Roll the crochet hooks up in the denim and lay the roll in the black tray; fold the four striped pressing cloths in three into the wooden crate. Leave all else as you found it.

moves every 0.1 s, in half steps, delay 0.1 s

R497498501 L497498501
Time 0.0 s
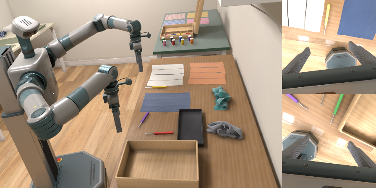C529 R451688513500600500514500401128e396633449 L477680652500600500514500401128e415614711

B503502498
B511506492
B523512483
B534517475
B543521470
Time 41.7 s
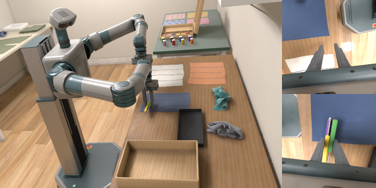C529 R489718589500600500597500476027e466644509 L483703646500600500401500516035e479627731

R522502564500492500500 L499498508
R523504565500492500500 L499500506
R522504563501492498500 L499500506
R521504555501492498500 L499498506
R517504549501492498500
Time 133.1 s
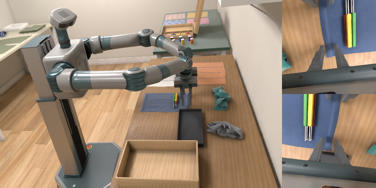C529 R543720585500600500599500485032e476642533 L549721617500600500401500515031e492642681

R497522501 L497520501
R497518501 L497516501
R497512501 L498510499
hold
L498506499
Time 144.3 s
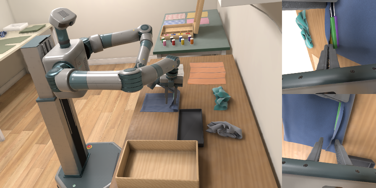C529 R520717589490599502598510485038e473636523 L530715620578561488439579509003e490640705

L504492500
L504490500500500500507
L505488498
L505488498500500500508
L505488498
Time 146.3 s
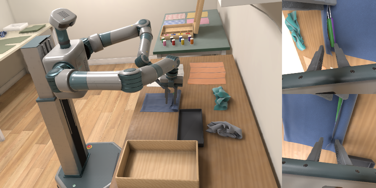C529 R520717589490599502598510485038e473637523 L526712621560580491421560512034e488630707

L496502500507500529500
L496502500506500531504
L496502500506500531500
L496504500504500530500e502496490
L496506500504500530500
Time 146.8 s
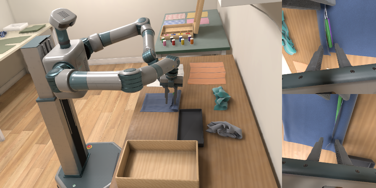C529 R520717589490599502598510485038e473637523 L525713621540592494409540514038e488628706

L497504501504500530500
L496506500506500531500
L496504500504502530500
L496506500505502528500
L497508503505500528500
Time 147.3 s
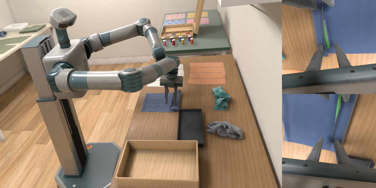C529 R520717589490599502598510485038e473636523 L525714621517599497403517515038e489630702

L496508500505500528500
L496508500505500528500
L496508500503500523500
L497506501503500517500
L497502501
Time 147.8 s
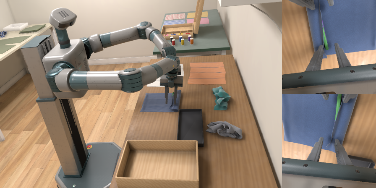C529 R520717589490599502598510485038e473636523 L524717621496600500401496515038e491634696

hold
hold
hold
hold
L503496497499500497512
L511494496500500496523
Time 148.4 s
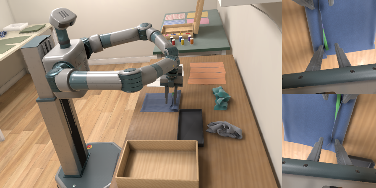C529 R520717589490599502598510485038e473636522 L524717621494600501401494516038e491635696

L518492493499500493500e500496489
L522492490500500491512e500492485
L522492490499500493500
L518492493499500493500
L513502495
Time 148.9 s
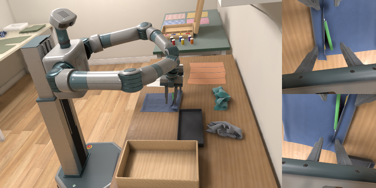C529 R520717589490599502598510485038e473637522 L529716619498600500401498516073e491633694

L507514499
L503526499
L502534501500500500496
L500532500
L500526500500500500494
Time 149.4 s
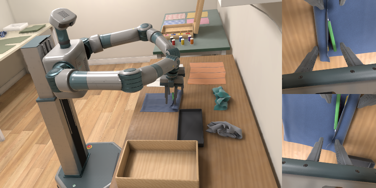C529 R520717589490599502598510485038e473637522 L531720619500600500401500516069e492637693

L497514501499500497500
L497504501500500496494
L497498501499498493500
L497496501499500493495
L497496501498500490500
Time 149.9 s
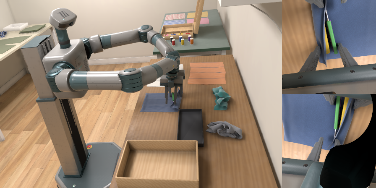C529 R520717589490599502598510485038e473637522 L531723619502600500401502515053e491637694

L496496500499500488495
L496496500497500488500
L497496501497500488494e499488508
L497496501497500488500
L496494500498500486495
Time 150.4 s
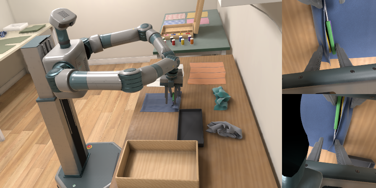C529 R520717589490599502598510485038e473636522 L530723619511599498402511515042e491635697

L496494500499500488500
L496494500498500490495
L497496501499500493500
hold
L497498501499500497500
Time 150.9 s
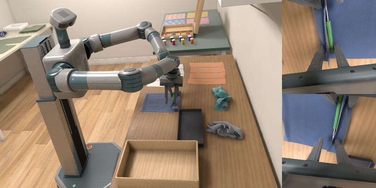C529 R520717589490599502598510485038e473636523 L530722619519598497403519515033e490633699

hold
hold
hold
L499498502502500505500
L499498502503500512500
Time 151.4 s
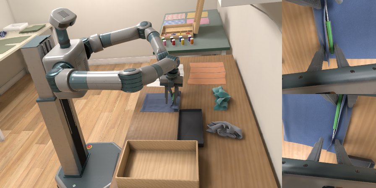C529 R520717589490599502598510485038e473636523 L530722619520598496403520515033e490633699

L500496500504500519500
L498494499504500526500
L496492498505500524500
L497494501504500519500
L496496500501500512500
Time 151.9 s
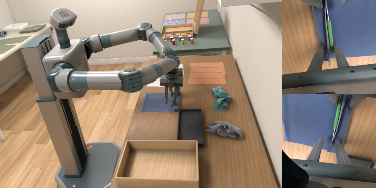C529 R520717589490599502598510485038e473636523 L530721619504600499401504515033e491635694

hold
hold
L497498501500500500496
hold
hold
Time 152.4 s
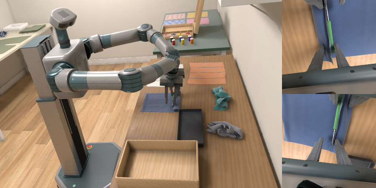C529 R520717589490599502598510485038e473636522 L530721619500600500401500515029e491636693

hold
L500498500500500500496
hold
hold
L497498501
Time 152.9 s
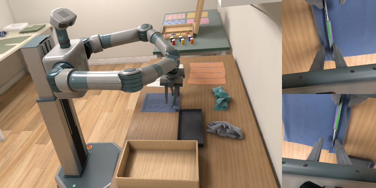C529 R520717589490599502598510485038e473636522 L530721619500600500401500515025e491636693

L497498501500500500505
hold
hold
hold
hold
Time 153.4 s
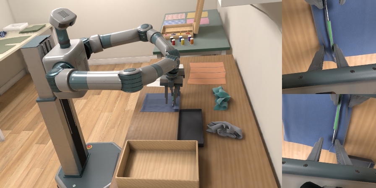C529 R520717589490599502598510485038e473636522 L530721619500600500401500515030e491636693

L497496501
L497494501
L497488501
L497486501
L500484500
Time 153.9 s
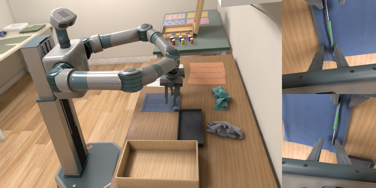C529 R520717589490599502598510485038e473636522 L530720619500600500401500515031e491635693

L500484500
L500486500
L497488501
hold
hold
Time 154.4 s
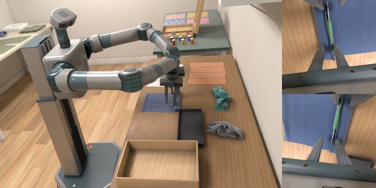C529 R520717589490599502598510485038e473636522 L530717619500600500401500515030e491634693

hold
hold
hold
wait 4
R498498499500500500496 L497498501500500500496
R500500500498500499491 L497498501500500500493
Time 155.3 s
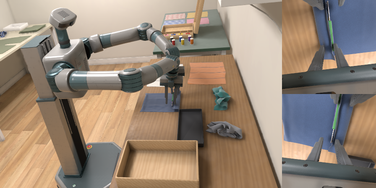C529 R520717589490599502598510485034e473636522 L530717619500600500401500515026e491634693

R500500500499500497500
R502500501500500496495 L495498502500500500496
R504498500500500496500 L494498504
R504498500498500495496 L492498503501500498497
R507500499499500493500 L492498503
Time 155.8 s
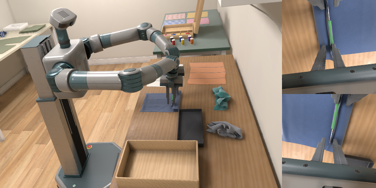C529 R521717589493600501599508485020e473636522 L529717619500600500401500515017e491634694

R506500501499500493495 L492498503500500500496
R505500498499500493500 L494498504
R504500500499500493496 L492498503500500500497
R504500500499500493500
R504498500498500495497 L495498502
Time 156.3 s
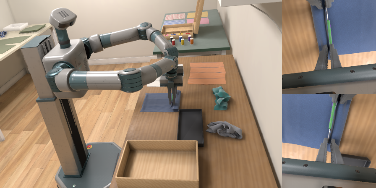C529 R522717589498600500599502485011e472636522 L528717620500600500401500515009e491634695

R503498499500500496500 L495498502
R502498501
hold
L497498501500500500503
R497498501498500499494 L497498501500500500491
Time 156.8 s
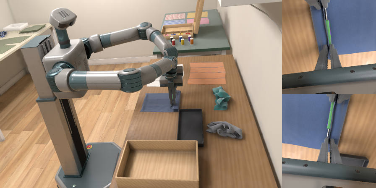C529 R523717589500600500599500485006e472636521 L528717620500600500401500515012e491634695

hold
hold
hold
hold
hold
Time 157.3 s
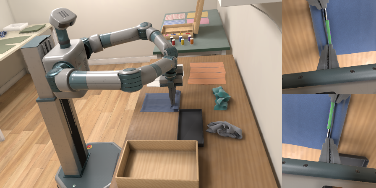C529 R523717589500600500599500485001e472636522 L528717620500600500401500515002e491634695

R500490500501500498500 L500490500499500497500
R503482499500500496500 L502482501
R504472500499500493500 L504474500499500493500e497480501
R504468500498500490500 L507472499498500490500
R509472500499500488500 L510474498497500488500
R512478499498500486500e495482496 L512478497498500486500
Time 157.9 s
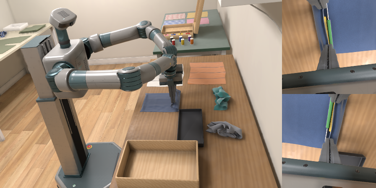C529 R524713589505600499599495485001e472632521 L529713620505600499401505516002e490630697

R514484498497500483500e495482496 L516484498497500483500
R517486497496500479500 L517486497497500481500
R519488496497500477500 L519488497497500477500
R521492496497500477500 L519490496496500474500
R524496495496500474500 L524496495495500472500
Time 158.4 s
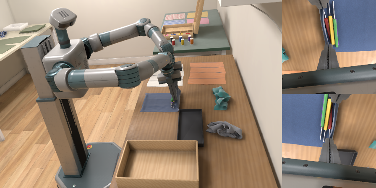C529 R528710588519598497597481485001e470629519 L533710619519598497403519515002e490627699

R526502496494500469500 L526502496493500471500
R528506495493500466500 L530508496493500466500
R530510496494500464500 L530512496494500464500
R530512496496500465500 L528514495494500464500
R527516494495500467500 L527514494495500467500
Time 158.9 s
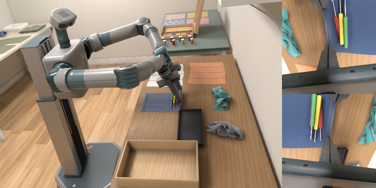C529 R535711587542591493590458486001e470630517 L540712618542591494410542514002e489628702

R521518496494500469500e504520502 L522516495494500469500e503520499
R519520497495500472500e505520504 L519520497495500472500
R516524498495500472500e505526504 L514524498494500473500
R514526498496500474500e506538505 L514526498496500474500
R514528498495500476500 L514526498495500476500
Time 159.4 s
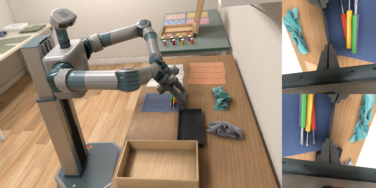C529 R540716586561579491578438488000e470635518 L544717617561579491422561512002e490634702

R512524499496500479500 L512524497496500479500
R507520499498500484500 L507522499497500483500
R504512500499500488500 L503514499497500488500
hold
hold
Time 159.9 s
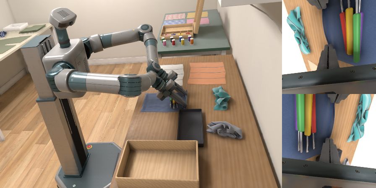C529 R542721586570570489569429489000e471641518 L547721617570570489431571510002e490639701

R497500501
hold
hold
hold
R498494499499500502500
R498486499500500504500
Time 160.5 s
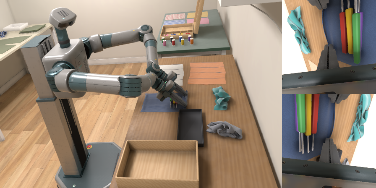C529 R542721586571570489569428489000e471641518 L547722617571569489431572510002e490640702

R496478500502500510500
R493472501502500514500
R493474501503500519500
R496476500503500519500
R498486499504500521500
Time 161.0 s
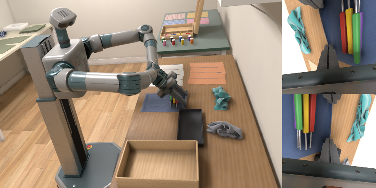C529 R541717586564576490575435489000e471636518 L547722617571569489431572510002e490640702

R503492499504500521500e501482507
R510496498505500524500e503482512
R514498498504500526500
R519498496505500528500
R524496495505500528500
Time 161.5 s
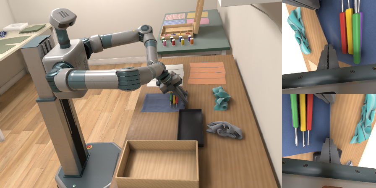C529 R543716586549587492586450487000e471632520 L547722617571569489431572510002e490640702

R524498495505500528500
R521498496504500526500
R519500496505500524500
R515500496504500521500
R511504494502502521500
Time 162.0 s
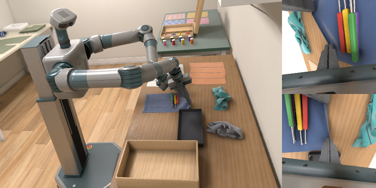C529 R549716585530595496594470486000e474634526 L547722617571569488431572510002e490640702

R509508495503502519500
R507514499503500519500
R504514500502500514500 L498498499
hold
hold
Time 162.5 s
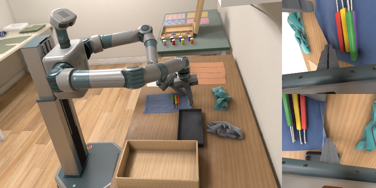C529 R551719584516599498598484485000e476638531 L547722617571569489431572510002e490640702

R498498499
hold
R500498500500500500500
R503498499500498500500
R507500499499494502500
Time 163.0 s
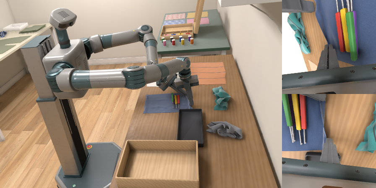C529 R551719584516599498598484485000e476638531 L547722617571569489431572510002e490640702

R512502497499492502500
R516502498499490502500
R514504498499492502500
R512506499499494502500
R505508498
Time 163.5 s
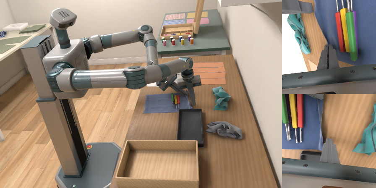C529 R554720584514599498599486491000e477640535 L547722617571569489431572510002e490640702

R503510499
R500512500
R498512499
R498510499
R498508499
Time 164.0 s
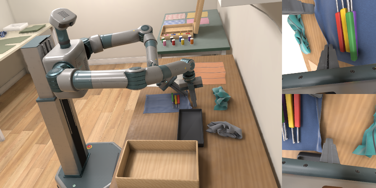C529 R555723584514599498599486492000e477642536 L547722617571569489431572510002e490640702

hold
R497500501
hold
hold
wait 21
L497492501
